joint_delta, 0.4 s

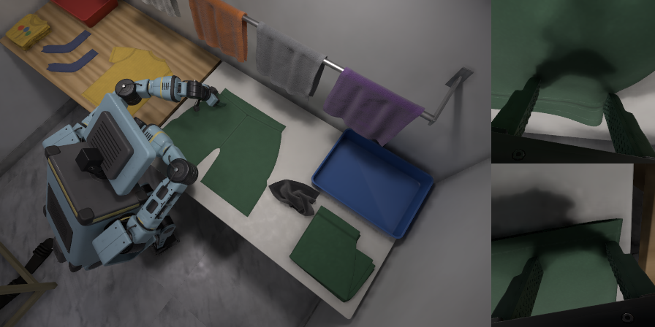R joints 143 -8 -92 98 -86 84 -93, 398 137 16, 16 6 -99, -32 95 0, 65. L joints 132 20 -92 63 70 -66 44, 782 147 18, 55 -3 -83, 5 100 0, 65. Torso joints 210. Base. Camera 444 -631 1267, 17 31 -94, 80 -59 -5

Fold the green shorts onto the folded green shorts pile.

R497514497515495495502481 L503488495491507499502481
